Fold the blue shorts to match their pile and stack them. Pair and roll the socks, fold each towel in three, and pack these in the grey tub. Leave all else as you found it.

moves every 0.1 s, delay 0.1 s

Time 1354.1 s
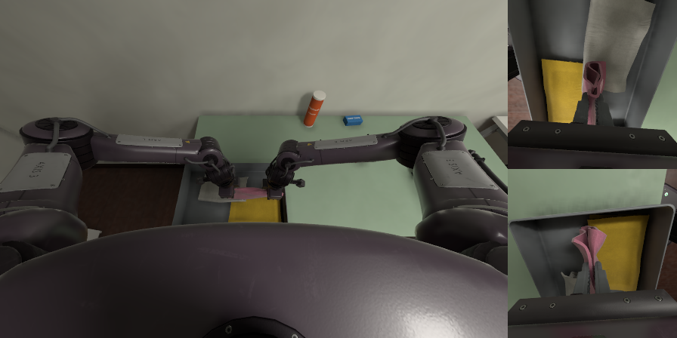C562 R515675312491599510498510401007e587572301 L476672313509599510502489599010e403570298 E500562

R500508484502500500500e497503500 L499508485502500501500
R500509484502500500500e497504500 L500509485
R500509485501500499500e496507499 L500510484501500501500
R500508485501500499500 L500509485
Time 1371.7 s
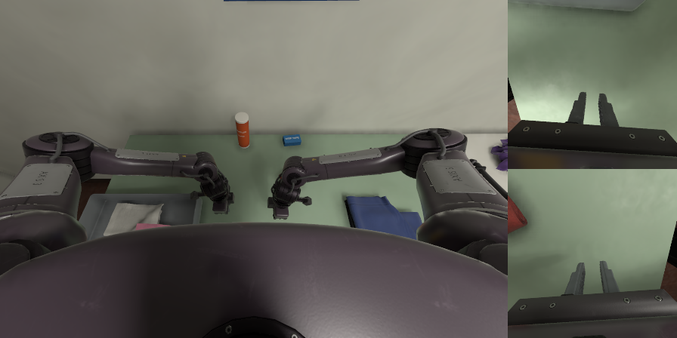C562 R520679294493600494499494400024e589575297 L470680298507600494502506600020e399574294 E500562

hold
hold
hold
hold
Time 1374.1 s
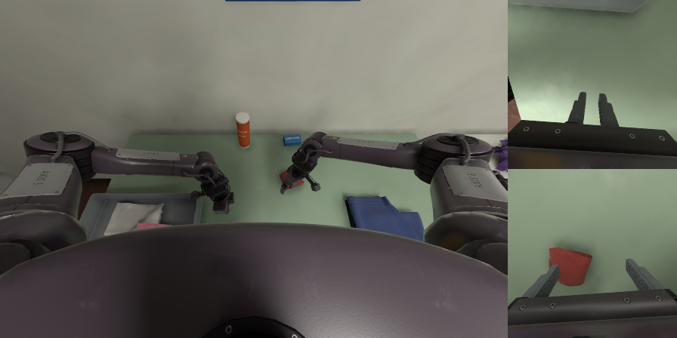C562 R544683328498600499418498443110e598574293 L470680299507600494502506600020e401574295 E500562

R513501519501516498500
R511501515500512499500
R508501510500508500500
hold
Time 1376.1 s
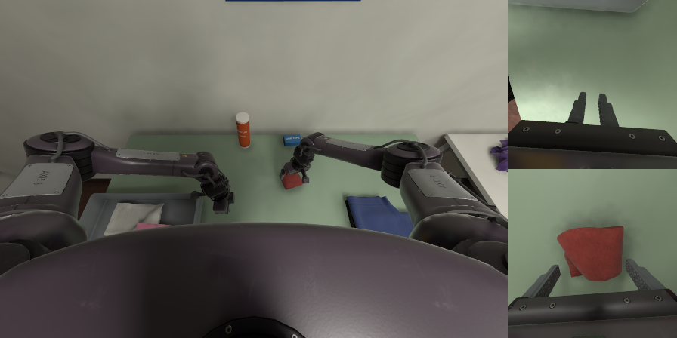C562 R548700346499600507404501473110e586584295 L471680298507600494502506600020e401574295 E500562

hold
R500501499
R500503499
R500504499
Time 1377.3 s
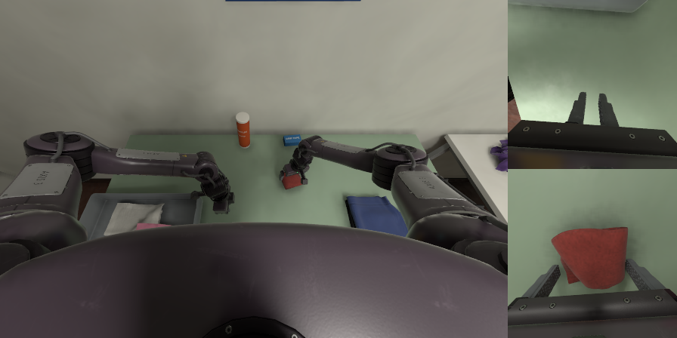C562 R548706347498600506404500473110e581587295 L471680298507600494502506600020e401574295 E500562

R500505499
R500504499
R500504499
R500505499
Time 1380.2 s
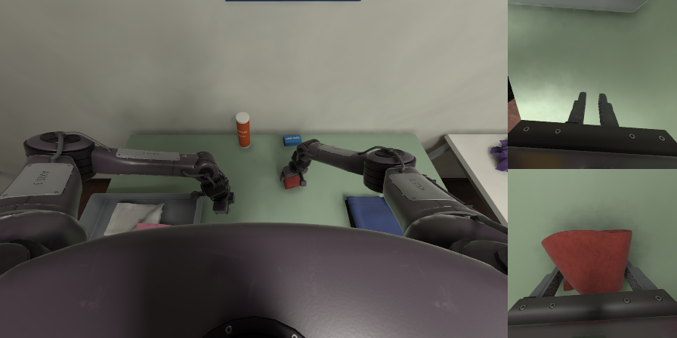C562 R548710347498600506404500473092e578590295 L471680298507600494502506600020e401574295 E500562

R500499499500500500497
hold
R500499498500500500497
hold
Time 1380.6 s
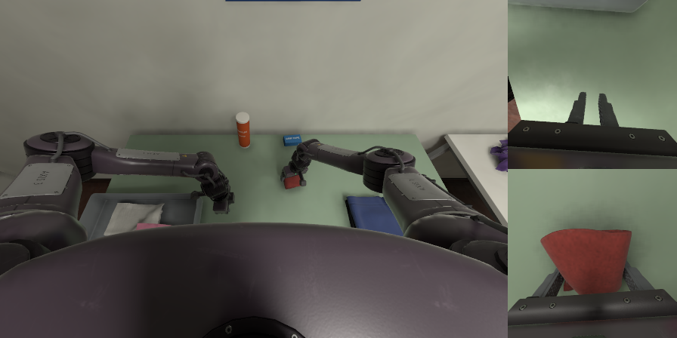C562 R548710347498600506404500473086e578590295 L471680299507600494502506600020e401574295 E500562

R500499499500500500497
R500499499
R500499499500500500497
hold
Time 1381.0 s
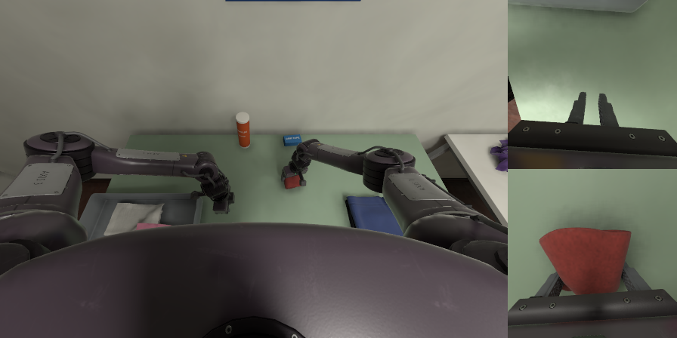C562 R548710347498600506404500473080e578590295 L471680299507600494502506600020e401574295 E500562

R500499499501500500497
hold
R500499498500500500497
hold
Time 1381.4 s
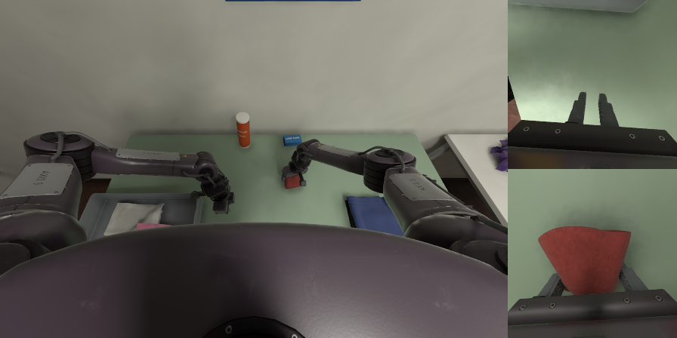C562 R548710347498600507404500474074e578590295 L471680299507600494502506600020e401574295 E500562

R500499499500500500497
hold
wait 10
R500499498500500500497
hold
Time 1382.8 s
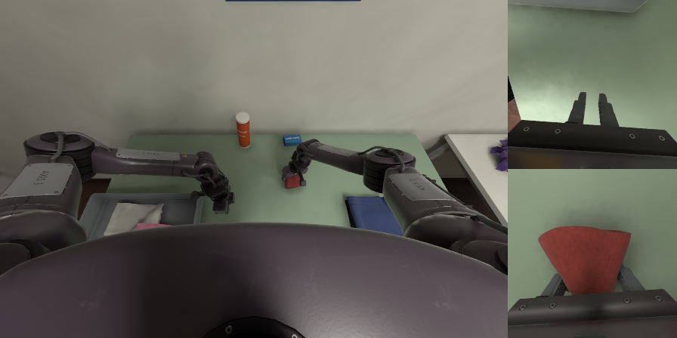C562 R548710347498600506404500474071e578590295 L471680298507600494502506600020e401574295 E500562

hold
R500499499500500500497
hold
R500499499500500500497
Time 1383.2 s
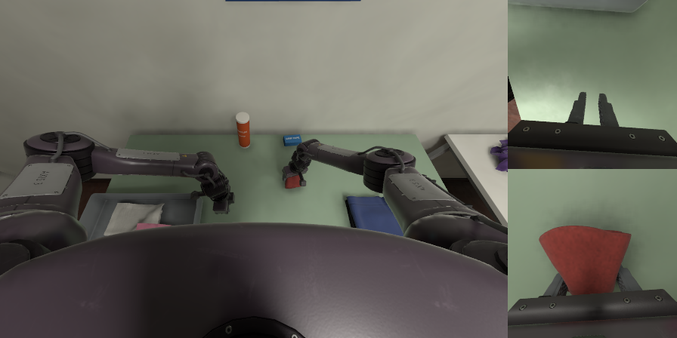C562 R548710347498600506404500474066e578590295 L471680299507600494502506600020e401574295 E500562

hold
R500499499500500500497
hold
R500499499500500500497
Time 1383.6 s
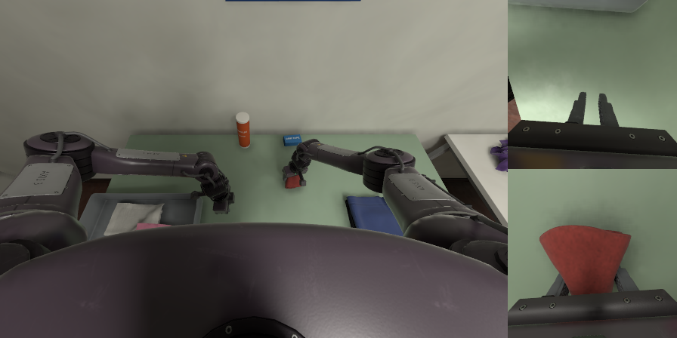C562 R548710347498600506404500474060e578590295 L471680299507600494502506600020e401574295 E500562

hold
R500499498501500500497
hold
R500499498500500500500
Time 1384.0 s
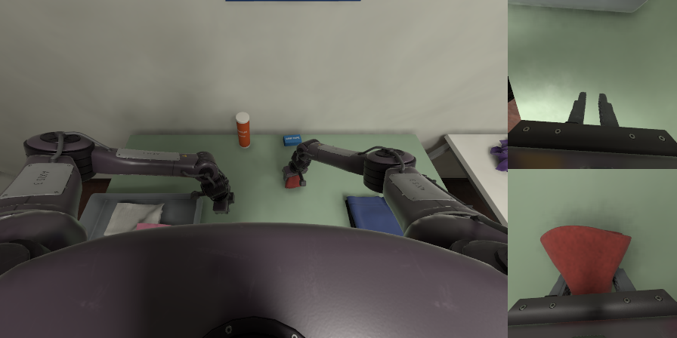C562 R548710347498600507404500474055e578590295 L471680298507600494502506600020e401574295 E500562

R500499499
hold
hold
R500499499500500500503
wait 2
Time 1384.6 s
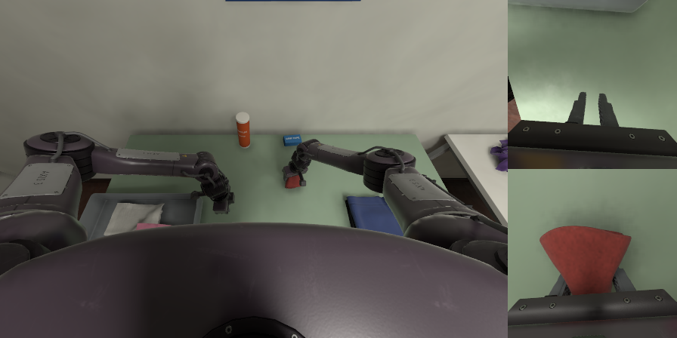C562 R548710347498600506404500474055e578590295 L471680298507600494502506600020e401574295 E500562

hold
R500499499500500500497
hold
hold
R500499498500500500509
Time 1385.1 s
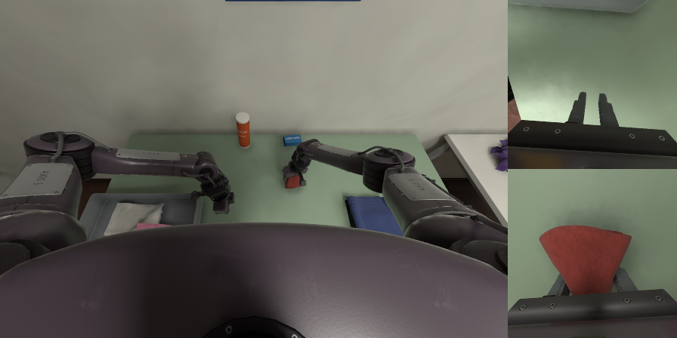C562 R548710347498600506404500474058e578590295 L471680299507600494502506600020e401574295 E500562

R500499498500500500507
R500499499500500500497
hold
hold
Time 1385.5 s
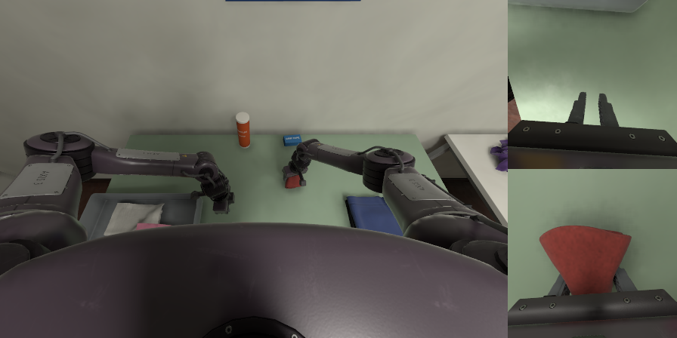C562 R548710347498600506404500474053e578590295 L471680299507600494502506600020e401574295 E500562

R500499498501500500497
hold
R501499498500500500497
hold
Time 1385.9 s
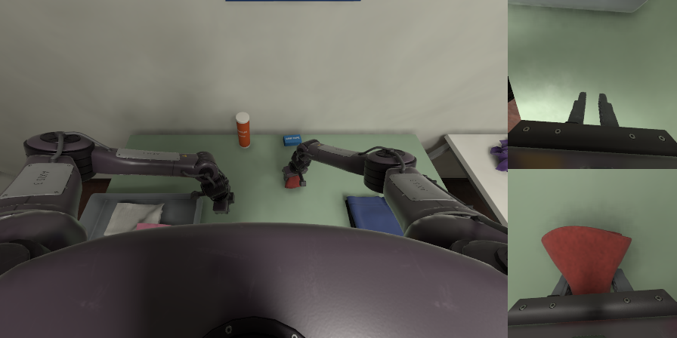C562 R548710347498600507404500474048e578590295 L471680299507600494502506600020e401574295 E500562

R500499499500500500497
hold
R500499499500500500497
hold
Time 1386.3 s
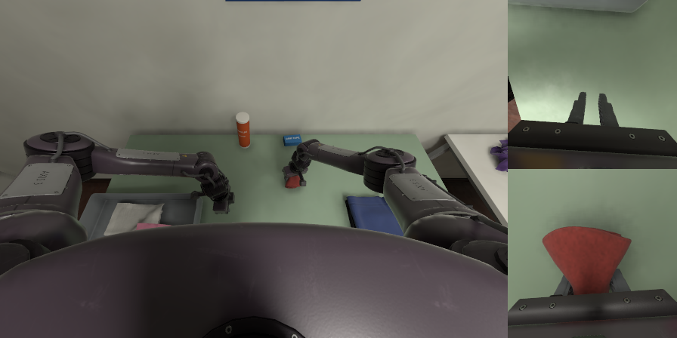C562 R548710347498600507404500474043e578590295 L471680299507600494502506600020e401574295 E500562

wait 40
R500498499
R500496498
R500493498
R500492498
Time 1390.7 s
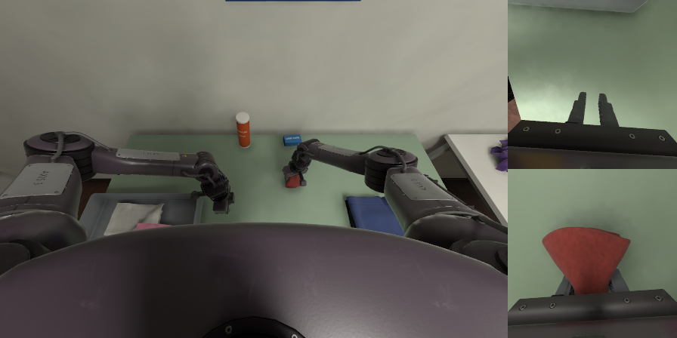C562 R548709347498600506404500474042e580589295 L471680298507600494502506600020e401574295 E500562

R500491499
R500491498500500500503
R501491498
R501492498e502493503
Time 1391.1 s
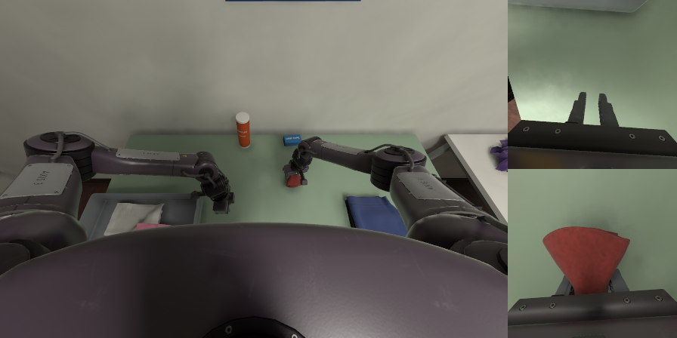C562 R548705347498600506404500474042e582587295 L471680298507600494502506600020e401574295 E500562

R500492498
R500491498500500500503
R500492498500500500497
R500492498
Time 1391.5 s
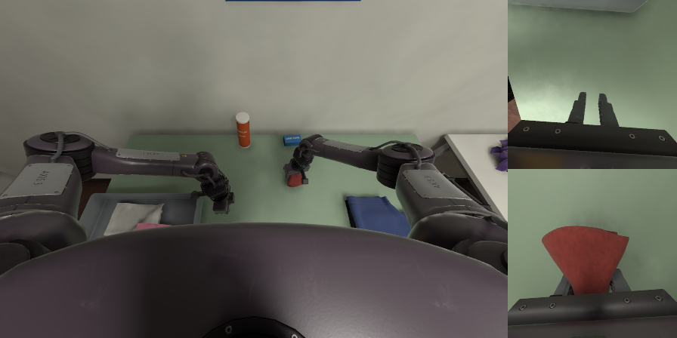C562 R548702346498600506404500474045e585585295 L471680298507600494502506600020e401574295 E500562

R500493499
R500495499500500500496
R500497499
hold
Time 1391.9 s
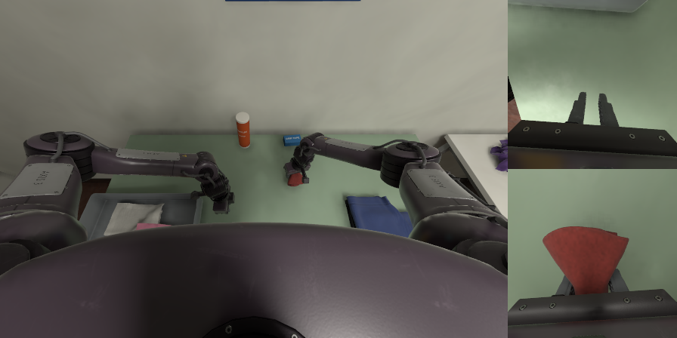C562 R548700346498600506404500473042e586584295 L470680298507600494502506600020e401574295 E500562

hold
hold
R500499498500500500503
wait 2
R500499499
R500499499501500500497
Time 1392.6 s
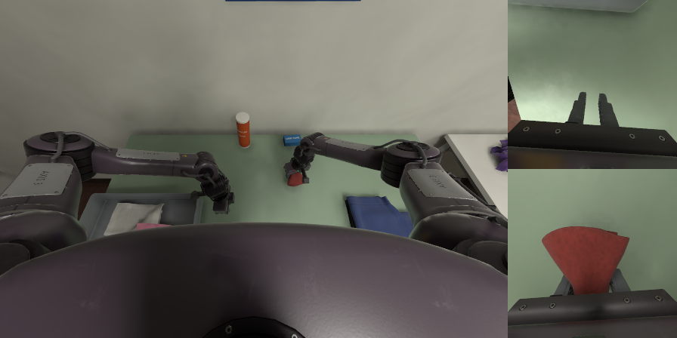C562 R548700346498600506404500474045e586584295 L470680298507600494502506600020e401574295 E500562

hold
hold
R499499499500500501496
R499499499500500501509
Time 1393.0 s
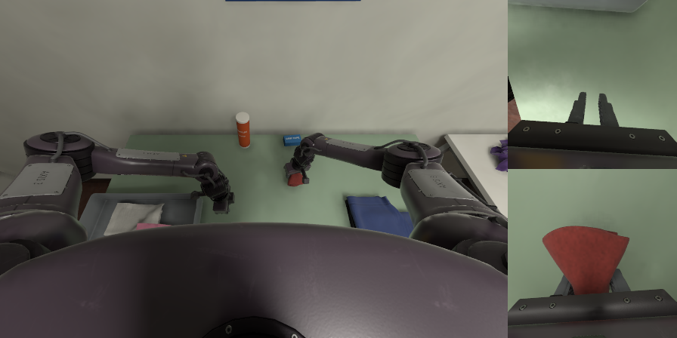C562 R548700346498600507404500474043e586584295 L470680298507600494502506600020e401574295 E500562

R500499499500500500500
hold
hold
hold
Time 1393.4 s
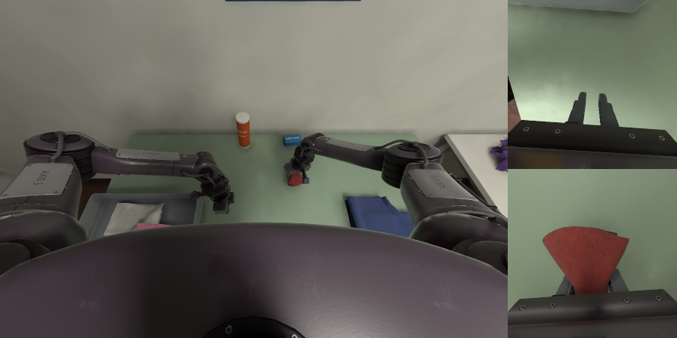C562 R548700346498600507404500474044e586584295 L470680298507600494502506600020e401574295 E500562

hold
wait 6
R500493498 L498496500501500497540
R500486497 L495491500501500494540
R500480495 L492487500502500492540
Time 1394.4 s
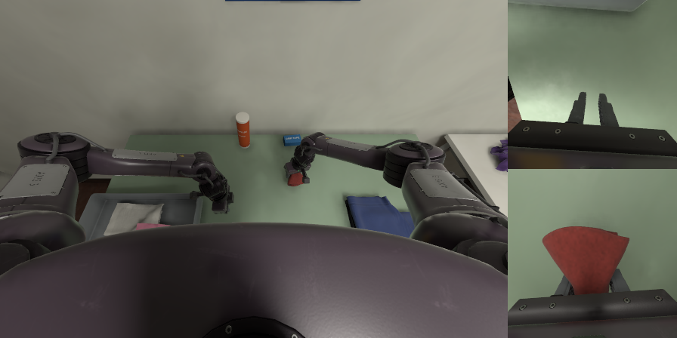C562 R548697346498600507404500474044e588582295 L469678299511599494502505600022e396573292 E500562

R499477493 L492485501503500490540
R499475493 L491484501503499490540
R499477493 L491485501502499490540
R499480492 L492488502502500490540
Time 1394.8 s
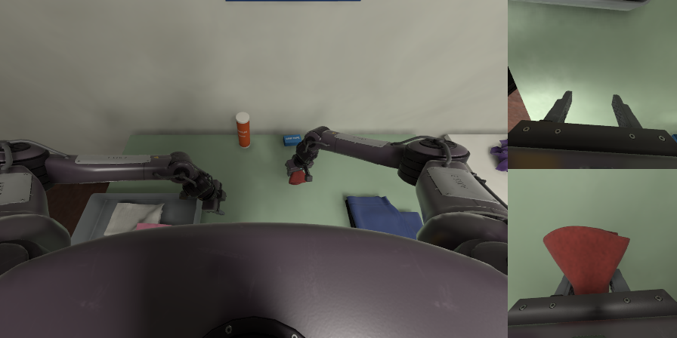C562 R548687343498600507404500474044e594578294 L466671300526597498501501600080e385568283 E500562

R498482492 L492491502502500490530
R497484492 L491493501501500491500
R496486490e504492501 L491493500500500491500
R494486489499501500500 L491494500500500491500
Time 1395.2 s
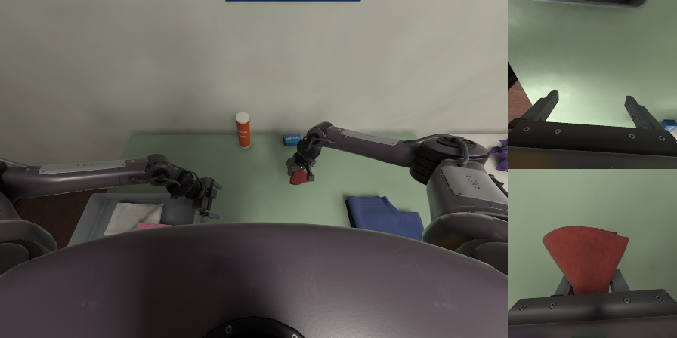C562 R546680340498600507404500473044e598574293 L462668301539592500502500600110e377564273 E500562

R493486488500502500500 L491495500501500492500
R490486487500503500500 L491495501501499492500
R488487487500503500500 L491495501501499492500
R486487486500503500500 L490495501501500492500
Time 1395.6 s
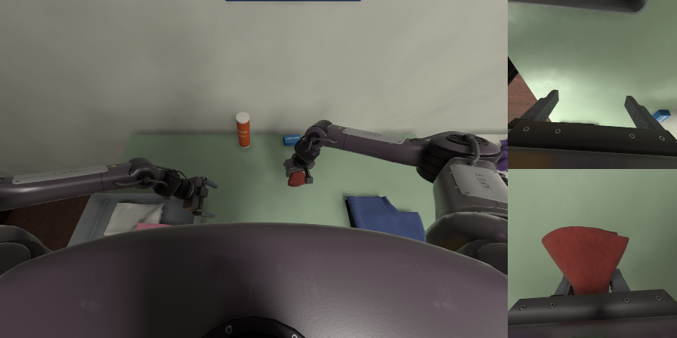C562 R542674335498600507403500477044e599573292 L458666302551586501501498600110e373561265 E500562

R486488485501504500500 L491496501500500492500
R484489484501504500500 L491496500500500492500
R482490483500505500500 L491496500500500492500
R480490482500505501500 L491496501500500493500
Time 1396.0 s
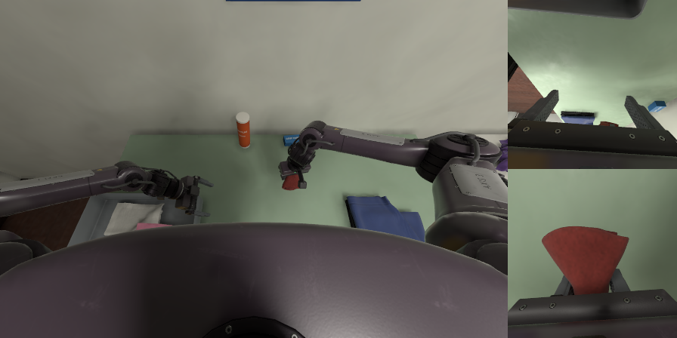C562 R535670328499600508401500484044e598573293 L454664302561579501500498600110e371560260 E500562

R479491482501505501500 L492496501500500493500
R478492481501506500500 L491497500500500493500
R477493480500507500500 L491498500500501493500
R475495479500507500500e482505510 L491499500499501494500
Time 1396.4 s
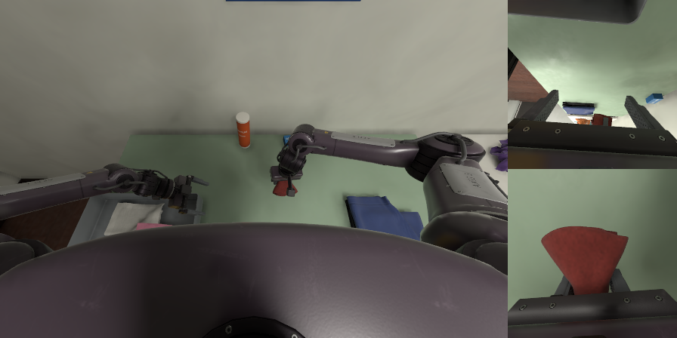C562 R525666321499600509400500493044e594576295 L450663303569572500501498600110e370559257 E500562

R475496480501506500500 L492499500499500494500
R481497484501505500500 L494499500499500495500
R487499487500504500500 L496499500499500497500
R494499493 L499498500
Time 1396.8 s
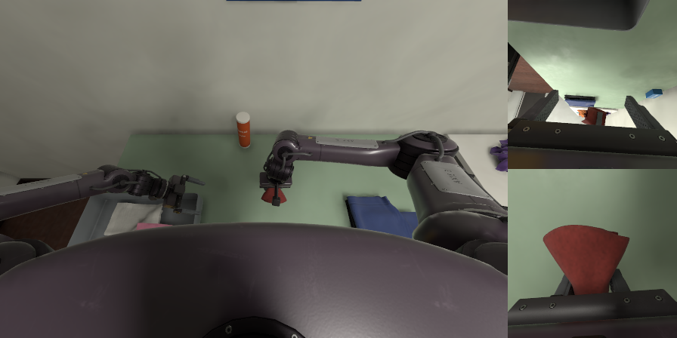C562 R516665314500599510400500501044e587578298 L447663303574567499501500600110e371559257 E500562

hold
L501499499
R501500499
hold
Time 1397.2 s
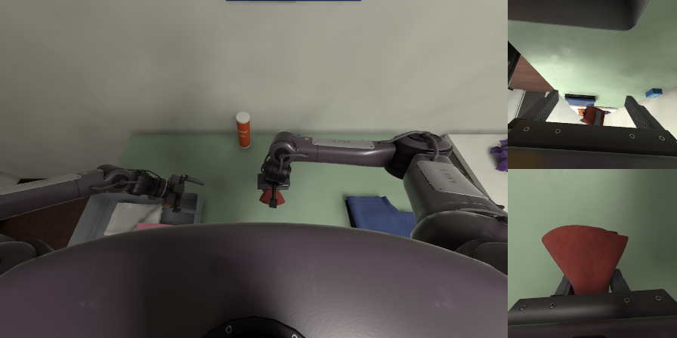C562 R515665313500600510400500501044e587578298 L446663304574567499501500600110e370559257 E500562

hold
hold
L502499499
hold
hold
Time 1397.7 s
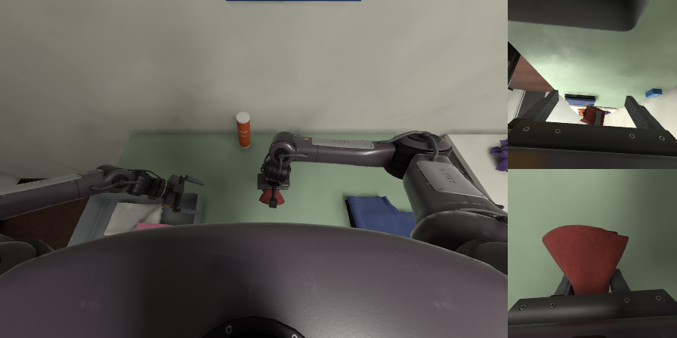C562 R515665313500600510400500501044e587578298 L447663304574567499501500600110e370559257 E500562

hold
hold
B500501500
B500502500
B500504500
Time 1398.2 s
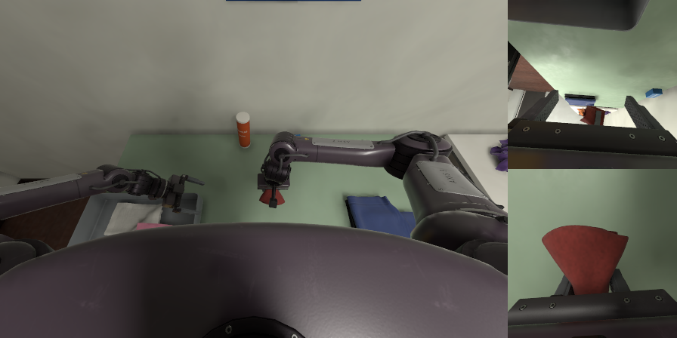C562 R515665313500600510400500501044e586578298 L446663304574567499501500600110e370559257 E500562

B499505500
B499506500
B499507499
B500509499
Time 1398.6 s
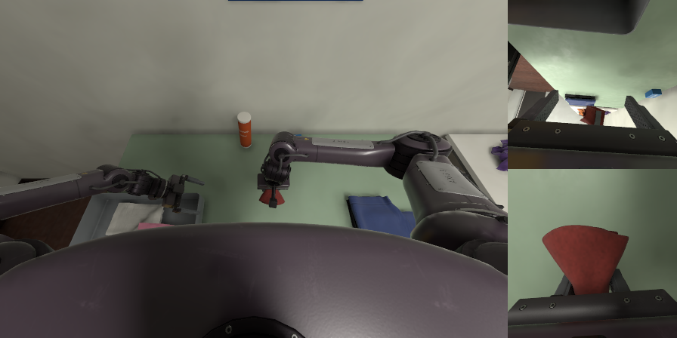C562 R515665313500600510400500501044e586578298 L446663304574567499501500600110e370559257 E500562

B499510500
B499510500
B499510500
B499510499
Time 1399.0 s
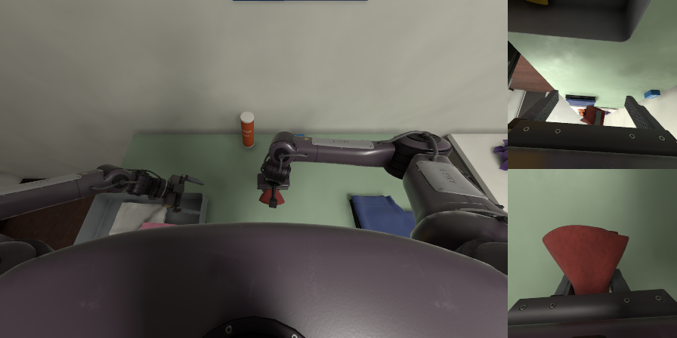C562 R515665313500600510400500501044e586578298 L446663304574567499501500600110e370559257 E500562

B499510500
B499509500
B499509500
B499508499
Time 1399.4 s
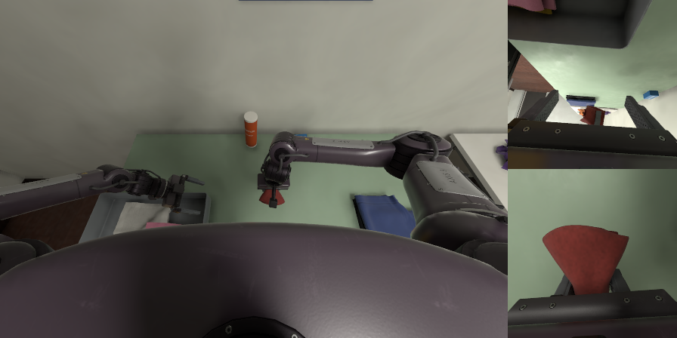C562 R516665313500600510400500501044e586578298 L447663304574567499501500600110e370559257 E500562

B500507499
B500506500
B500505500
B499503500
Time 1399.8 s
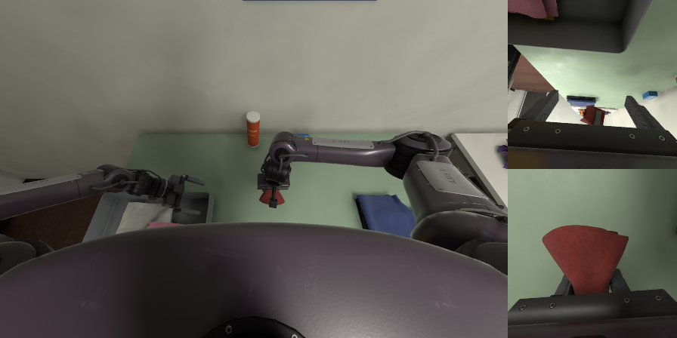C562 R516665313500600510400500501044e587578298 L447663304574567499501500600110e370559257 E500562

B500502500
hold
B500501500
B499503500
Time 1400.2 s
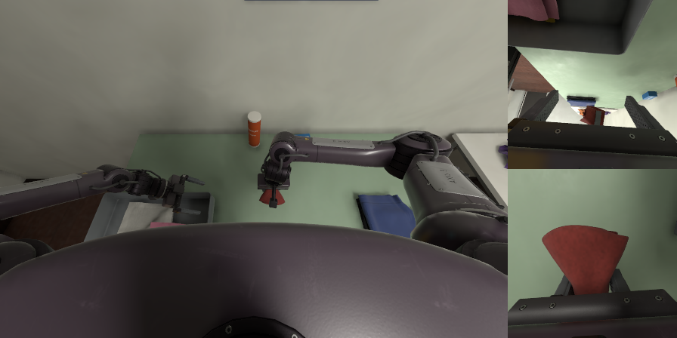C562 R516665313500600510400500501044e587578298 L447663304574567499501500600110e370559257 E500562

B499505500
B500506500
B500507500
B499508499
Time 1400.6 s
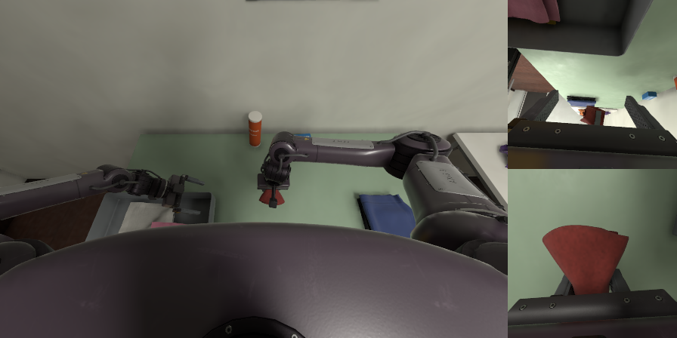C562 R515665313500600510400500501044e586578299 L446663304574567499501500600110e370559257 E500562

B499509499
B499510500
B499510500
B499510500
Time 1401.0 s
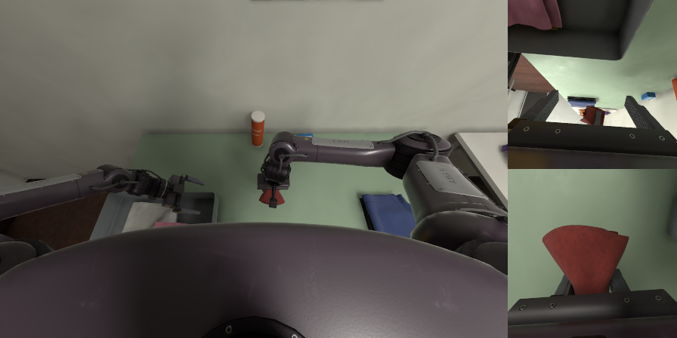C562 R515665313500600510400500501044e586578298 L446663303574567499501500600110e370559257 E500562

B499510499
B499509499
B499508500
B500507500
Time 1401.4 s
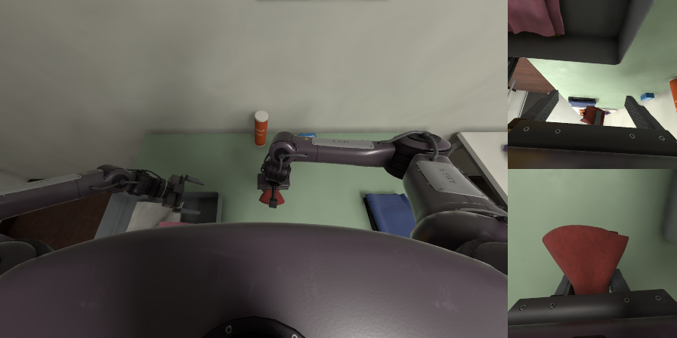C562 R516665313500600510400500501044e586578298 L447663304574567499501500600110e370559257 E500562

B500507500
B499505500
B499503500
B500502500
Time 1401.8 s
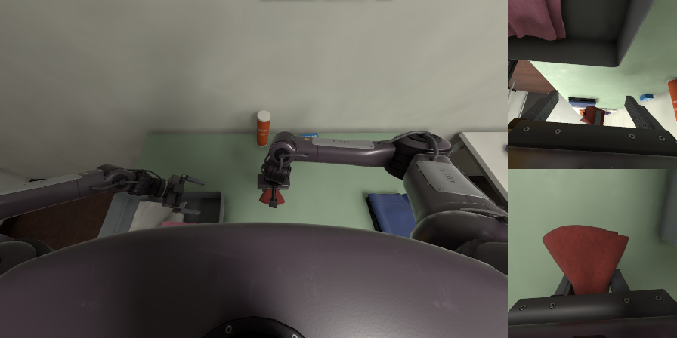C562 R516665313500600510400500501044e587578298 L447663303574567499501500600110e371559257 E500562

hold
B500501500
B500503500
B500505500
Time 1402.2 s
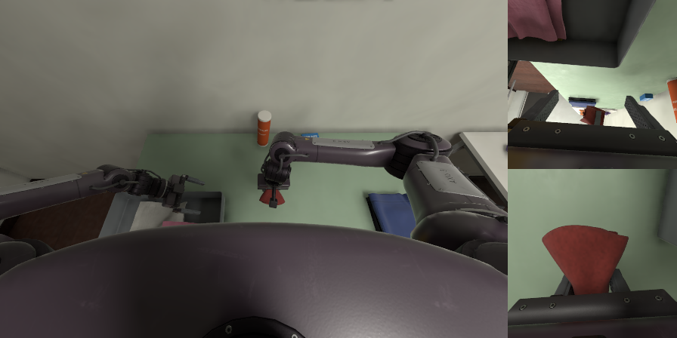C562 R515665313500600510400500501044e586578298 L446663304574567499501500600110e370559257 E500562

B499506499
B499507499
B499508500
B499509500
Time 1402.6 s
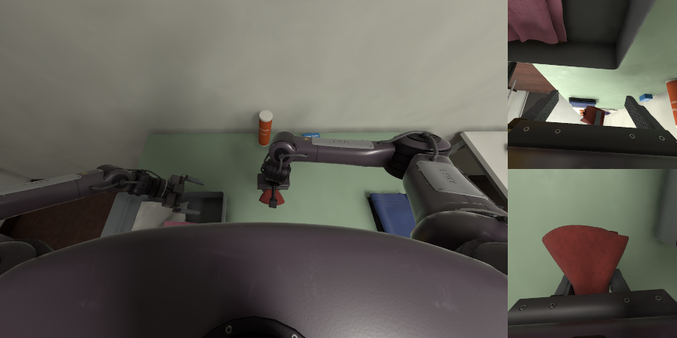C562 R515665313500600510400500501044e586578298 L446663304574567499501500600110e370559257 E500562

B499509500
B499510500
B499510500
B499510499
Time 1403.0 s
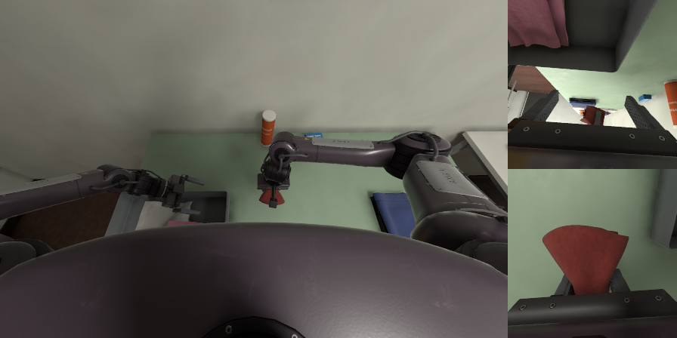C562 R515665313500600510400500501044e586578298 L446663304574567499501500600110e370559257 E500562

B500510499
B500509500
B499508500
B499508500
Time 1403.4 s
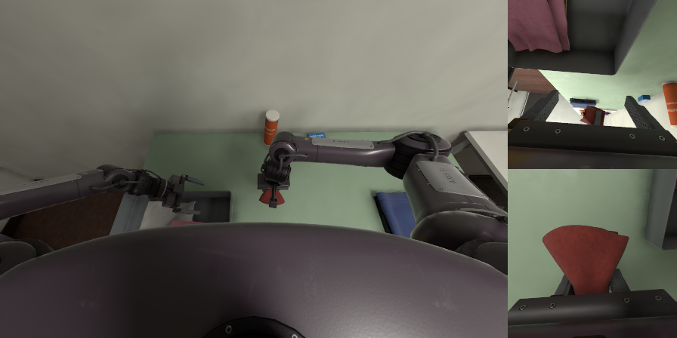C562 R516665313500600510400500501044e586578298 L447663304574567499501500600110e370559257 E500562

B499507499
B500505500
B500504500
hold
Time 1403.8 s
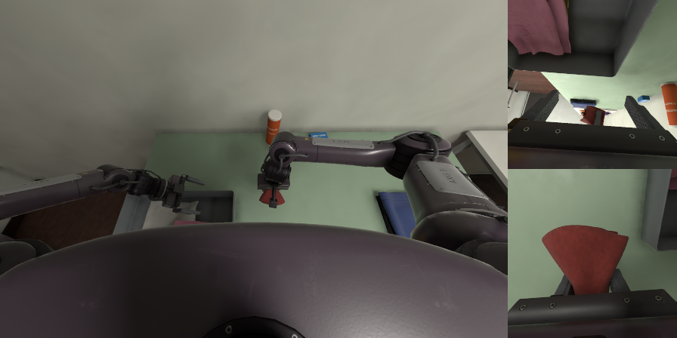C562 R516665313500600510400500501044e587578299 L447663304574567499501500600110e370559257 E500562

hold
B500501500
B499502500
B499504500
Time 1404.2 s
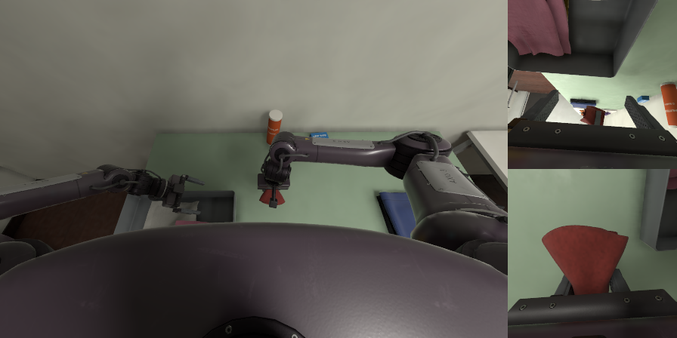C562 R515665313500600510400500501044e586578298 L447663304574567499501500600110e370559257 E500562

B499506500
B500507500
B500508499
B499509499
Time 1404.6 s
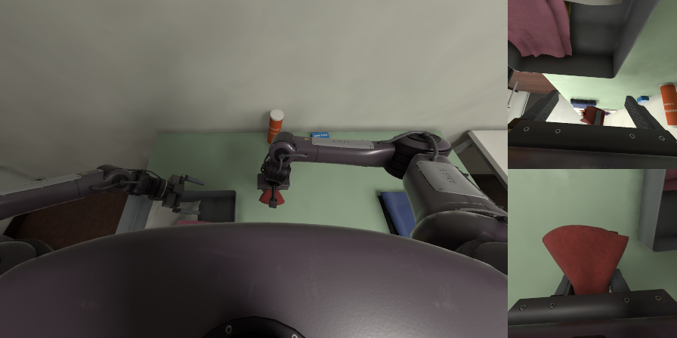C562 R515665313500600510400500501044e586579299 L446663304574567499501500600110e370559257 E500562

B499510500
B499510500
L501499498 B499510500
B499509500
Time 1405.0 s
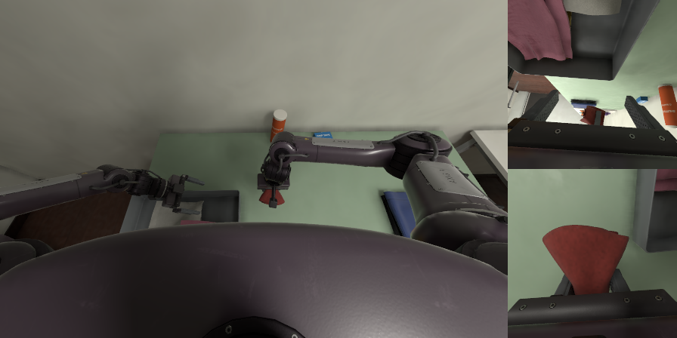C562 R515665313500600510400500501044e586578298 L446663303574567499501500600110e370559257 E500562

B499509500
B499509499
B500508499
B500507500
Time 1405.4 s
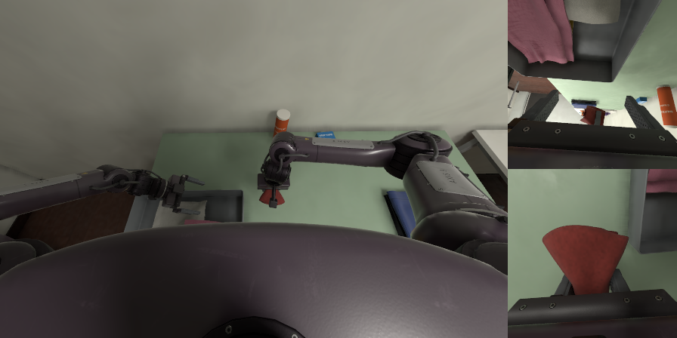C562 R516665313500600510400500501044e586578298 L447663303574567499501500600110e370559257 E500562

B499505500
B499504500
hold
B500501500
